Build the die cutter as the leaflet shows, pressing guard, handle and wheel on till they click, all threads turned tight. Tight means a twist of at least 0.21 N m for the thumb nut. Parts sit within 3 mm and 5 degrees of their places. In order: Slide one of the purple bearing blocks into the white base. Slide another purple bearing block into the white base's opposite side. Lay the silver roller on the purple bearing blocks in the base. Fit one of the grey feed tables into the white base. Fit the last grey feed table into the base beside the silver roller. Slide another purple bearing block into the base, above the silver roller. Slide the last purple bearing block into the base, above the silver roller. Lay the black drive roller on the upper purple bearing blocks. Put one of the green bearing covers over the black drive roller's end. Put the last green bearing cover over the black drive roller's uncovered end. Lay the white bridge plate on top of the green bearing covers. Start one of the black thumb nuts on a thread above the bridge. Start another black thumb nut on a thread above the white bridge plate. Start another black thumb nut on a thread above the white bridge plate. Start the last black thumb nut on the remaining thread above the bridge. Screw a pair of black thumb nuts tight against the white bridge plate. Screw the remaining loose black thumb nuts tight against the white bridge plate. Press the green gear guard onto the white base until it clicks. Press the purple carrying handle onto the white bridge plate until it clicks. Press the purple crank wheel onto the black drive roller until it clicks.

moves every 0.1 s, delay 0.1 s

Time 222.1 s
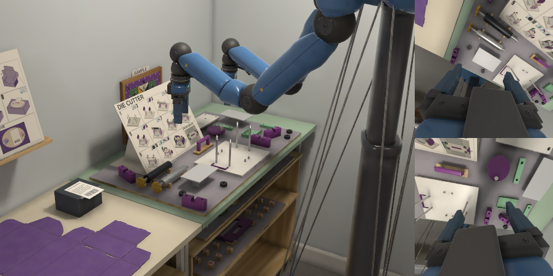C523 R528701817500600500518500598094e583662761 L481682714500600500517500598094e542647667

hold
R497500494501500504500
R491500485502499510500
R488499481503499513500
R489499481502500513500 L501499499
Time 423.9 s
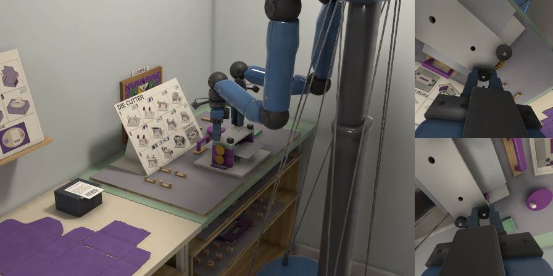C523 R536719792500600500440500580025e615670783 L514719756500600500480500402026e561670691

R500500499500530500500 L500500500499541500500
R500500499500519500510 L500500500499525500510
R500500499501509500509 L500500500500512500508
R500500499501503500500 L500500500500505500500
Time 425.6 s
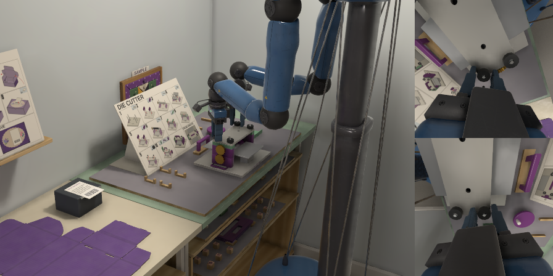C523 R536719792500600500403500526034e615670783 L514720756500600500537500407034e561670692

R500499500500446500500 L500500499500442500500
R500499500500446500500 L500500499500442500500
R500500500500446500500 L500500500500443500500
R500500500500446500500 L500500500500443500500
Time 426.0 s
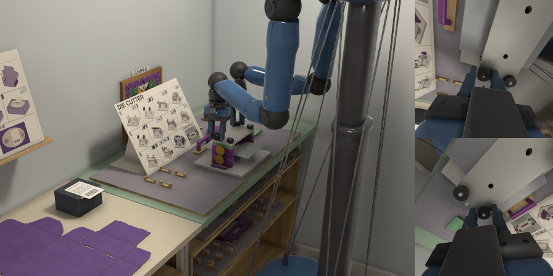C523 R536719792500600500416500446034e615670783 L514719756500600500595500469034e561670691

R501500500500449500500 L500500500500442500500
R501500500500462500500 L501500500500442500500
R500500500500476500466 L501499500500443499500
R500499500500488500500 L500499500500443499500
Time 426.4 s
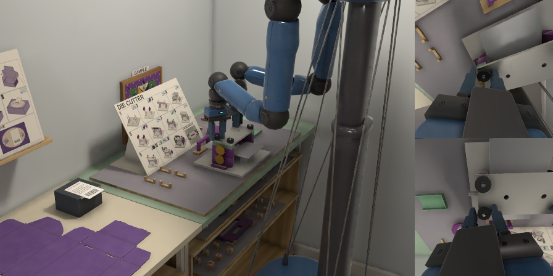C523 R536719792500600500466500406034e615670783 L514720756500600500585500553034e561670691

L499500500500445500500
R500500500 L500500500500459500500
L501500500500475500466
L500500500500488500500
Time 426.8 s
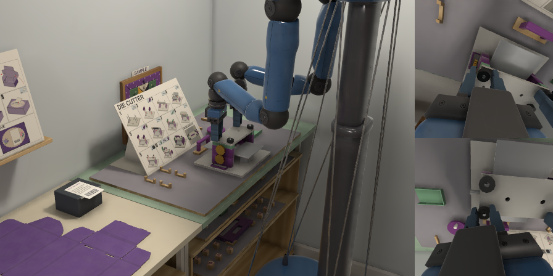C523 R536719792500600501473501404026e615670783 L514719756500600500530500595034e561670692

L500500500500496500500
hold
hold
hold
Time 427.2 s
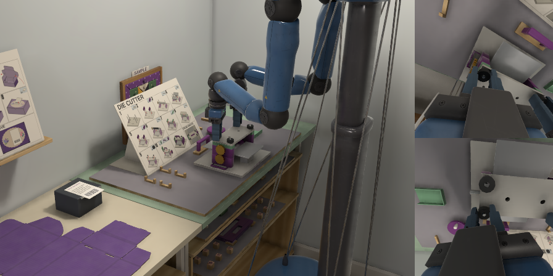C523 R536719792500600501472501404026e615670783 L514720756500600500523500597027e561670692

hold
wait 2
R500500499499517500500 L500500500500524500500
R500500499499534500500 L500500500500549500500
R500500499500540500500 L500500500500557500500
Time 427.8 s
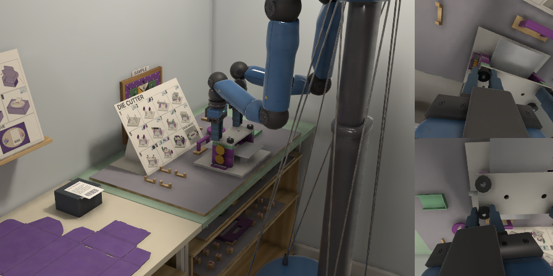C523 R536719792500600501456501410026e615670783 L514720756500600500547500588026e561670692

R500500499500541500500 L500500500500557500500
R500500499500541501500 L500500500500558500500
R500500499500541501500 L500500500500558500500
R500500500500541500500 L500500500500557500500
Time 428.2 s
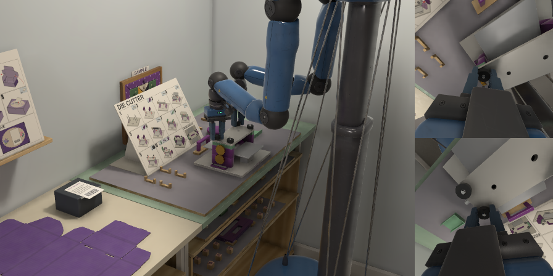C523 R536719792500600501412500453026e615670783 L514720756500600500598500520026e561670692

R500500500499541500500 L500500500500557500500
R500500500500541501500 L500500500500558500500
R500500500500541501500 L500500500500558500500
R500500500500541500500 L500500500500557500500
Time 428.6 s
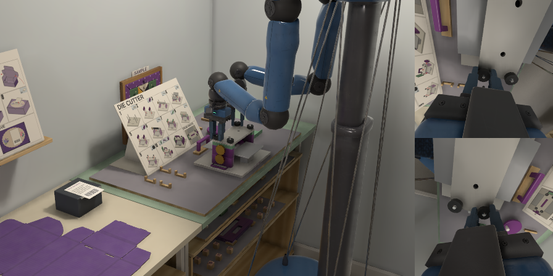C523 R536719792500600501401500514026e615670783 L514720756500600500578500437026e561670692

R500500500500541500500 L500500500500557500500
R500500500500541501500 L500500500500558500500
R500501500500541501500 L500500500500558500500
R501501499500541501500 L500500500500557500500
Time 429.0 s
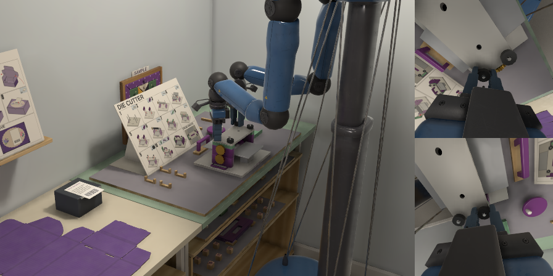C523 R536719792500600500428500570026e615669783 L514720756500600500501500400026e561670691

R501501499500539501500 L500500500500555500500
R501501499500529500500 L500500500500541500500
R501500499500518500510 L500500500500525500510
R501500499500509500508 L500500500500513500508
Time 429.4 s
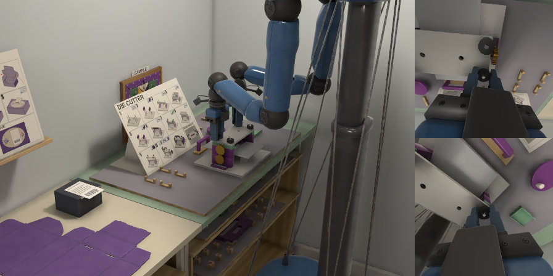C523 R536719792500600500471500596026e615669783 L514720756500600500437500423026e561670691

R501500499500503500500
hold
hold
R500500500
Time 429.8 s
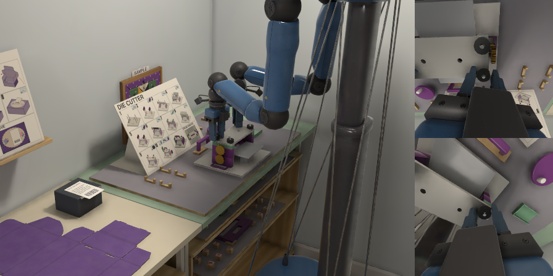C523 R536719792500600500476500597034e615670783 L514720756500600500431500428034e561670691

hold
hold
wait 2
R500500500500477500500 L500499500500476500500
R500500500500454500500 L500499500500452500500
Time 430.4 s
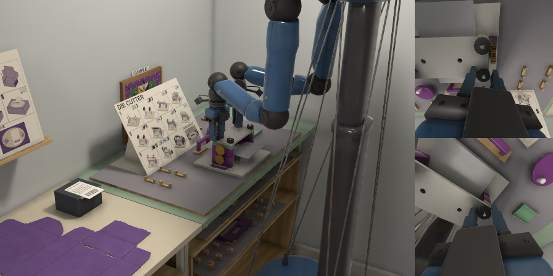C523 R536720792500600500471500596034e615670783 L514720756500600500435500424034e561670691

R500499500500447500500 L500500500500443500500
R500499500500446500500 L500500500500442500500
R500500500500446500500 L500500500500443500500
R500500500500446500500 L500500500500443500500
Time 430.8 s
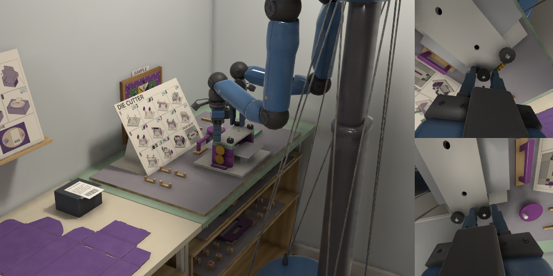C523 R536719792500600500411500545034e615670783 L514720756500600500515500401034e561670691

R500500500500446500500 L500500500500442500500
R500500500500446500500 L500500500500442500500
R500500500500446500500 L500500500500443500500
R500500500500446500500 L500499500500443500500
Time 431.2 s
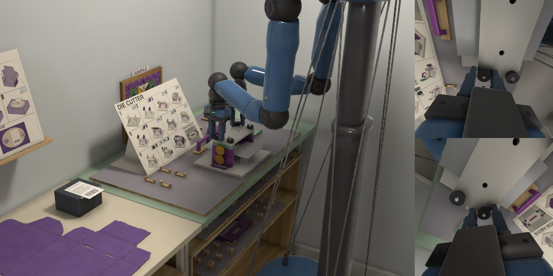C523 R536720792500600500406500465034e615670783 L514720756500600500586500449034e561670691

R500500500500446500500 L501499500500443500500
R500499500500449500500 L500500500500442500500
R501499500500462500500 L500500499500442500500
R501500500500476500466 L500500499500443500500
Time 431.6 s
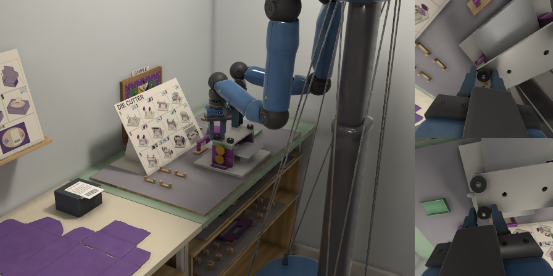C523 R536719792500600500458500409034e615670783 L514720756499600500594501533034e561670692

R500500499500488500500 L500500500500443500500
L500500500501445500500
R500500500 L500499500501459500500
L500499500500475500466
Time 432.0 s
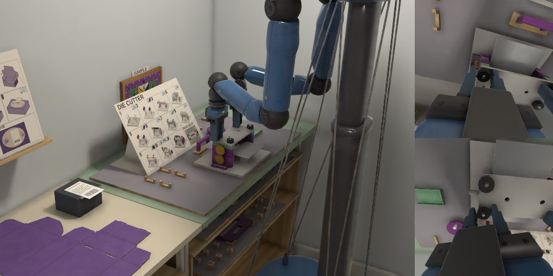C523 R536719792500600500473500404031e615670783 L514720756500600500539500592034e561670691

L500500500500488500500
L500500500500496500500
hold
hold
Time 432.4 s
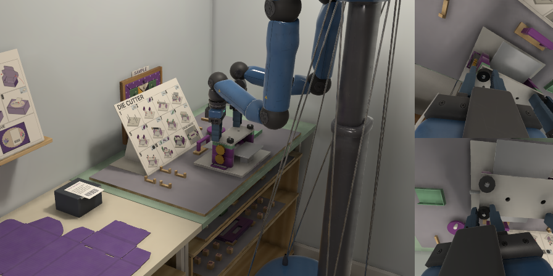C523 R536719792500600501472501404026e615670783 L514720756500600500524500597034e561670692

hold
hold
hold
hold
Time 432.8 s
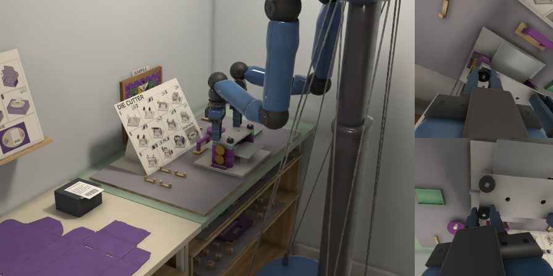C523 R536719792500600501472501404026e615670783 L514720756500600500524500597025e561670692

R500500499499515500500 L501500500500523500500
R500500499499531500500 L501500500500545500500
R500500499500536500500 L501500500500553499500
R500500499500536501500 L500500499500554499500
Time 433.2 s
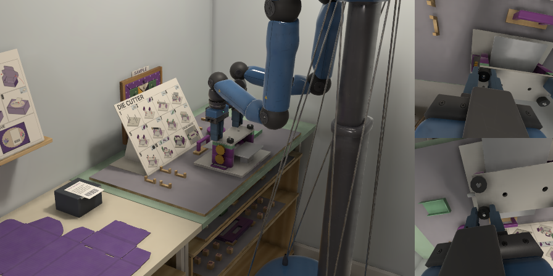C523 R536719792500600501445501416026e615670783 L514720756500600500563500578025e561670692

R500500499500537501500 L500500499500554500500
R500500499500537500500 L500500499500554500500
R500500499500536500500 L500500499500553500500
R500500499500536501500 L500500499500553500500
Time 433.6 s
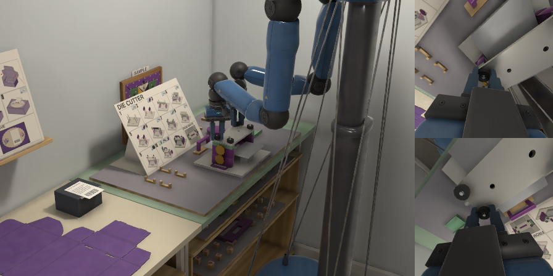C523 R536719792500600501409501458026e615670783 L514720756500600500600500507025e561670691

R500500499500536501500 L500500499499554500500
R500500499500536501500 L500500499499554500500
R500500499500537501500 L500500499500554500500
R500500499500537501500 L499500499499554500500
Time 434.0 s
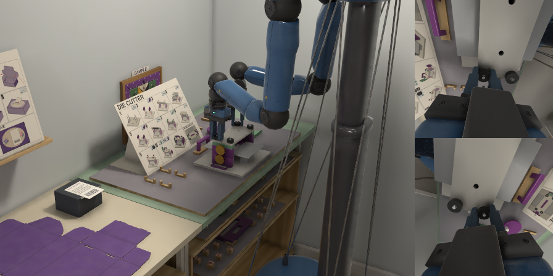C523 R536720792500600500401500512026e615669783 L514720756500600500573500432025e561670691

R500500499500536501500 L499500499499554500500
R500500499500535501500 L499500500500552500500
R500500499500531501500 L499500500500545500500
R500500499500526500500 L499500500500537500500
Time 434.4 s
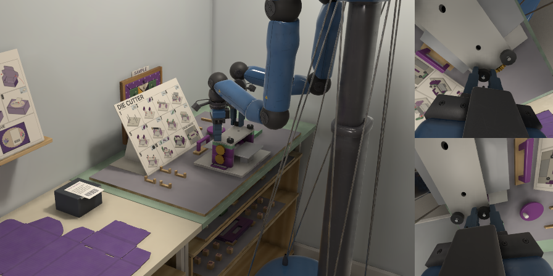C523 R536720792500600500420500560026e615669783 L515720756500600500503500400025e561670691

R500500499500522500500 L499500500500529500500
R501500500500517500500 L499500500500523501500
R501500500500511500500 L499500500500515501500
R501500500500506500500 L499500500500509500500
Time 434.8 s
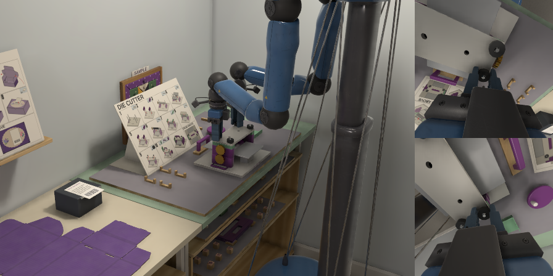C523 R536720792500600500439500580027e615670783 L514720756500600500465500407025e561670691

R501500500500504500500 L499500500500506500500
R501500500500503500500 L499500500500505500500
R501500500500503499500 L499500500500505501500
R501500499500503499500 L499500500500505501500
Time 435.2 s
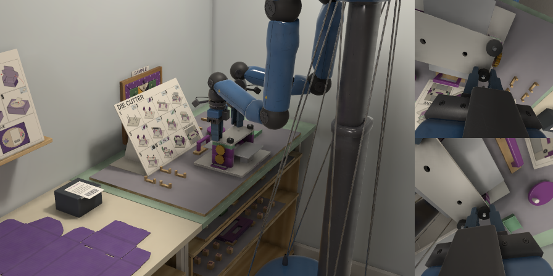C523 R536720792500600500444500583026e615670783 L514720756500600500459500409025e561670692

hold
L499500500500503500500
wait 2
R500500500500500500500 L500500500500500500500
hold
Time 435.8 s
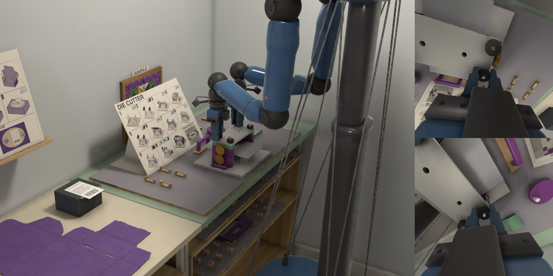C523 R536720792500600500445500584026e615670783 L514720756500600500456500410025e561670692

hold
hold
R500500500500500500512 L500500500500500500513
hold
hold
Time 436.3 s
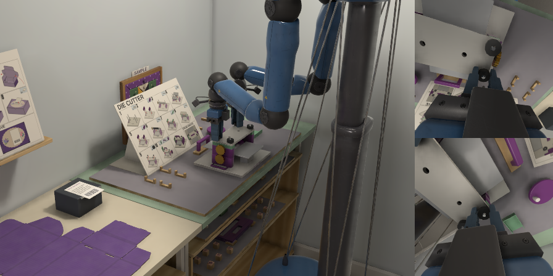C523 R536720792500600500445500584026e615670783 L514720756500600500456500410025e561670692

hold
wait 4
R500499499500500500462
hold
R501500500
